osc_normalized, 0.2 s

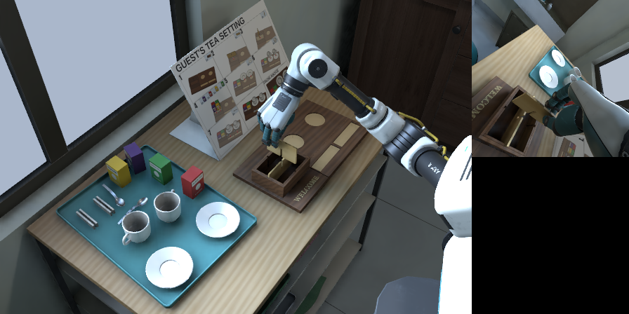R 517 -421 138, 14 -4 -99, 32 95 0, 0, tips 15 40 124, 24 54 125, 6 54 125, -10 42 56, -22 42 51. Base. Camera 293 491 1061, 24 -65 -72, -94 -33 -1

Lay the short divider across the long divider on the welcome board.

[-0.007, -0.017, -0.043, -0.007, -0.087, 0.027, 1.00, 0.000, 0.000, 0.000, 0.000, 0.000, 0.000, 0.000, 0.000, 0.000, 0.000, 0.000, 0.000, 0.000, 0.000, 0.000, 0.000, 0.000, 0.000]
